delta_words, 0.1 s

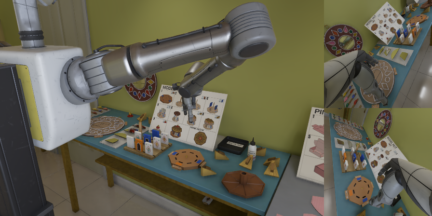R 101 390 992, 0 100 0, -10 0 100, 51, tips 11 5 134, 16 97 136, 6 47 80, -11 44 71. L -510 428 1328, 0 100 0, -91 0 -42, 104, tips 9 10 133, 25 -112 135, 6 -113 135, -11 -113 131. Base. Camera 650, -1 33 94, 100 3 0

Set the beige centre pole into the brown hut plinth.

R left 30 down 13 away 33 cw 4 close 12t502509500i500491500m500500500r500500500 L right 0t500500500m500500500 B500500500
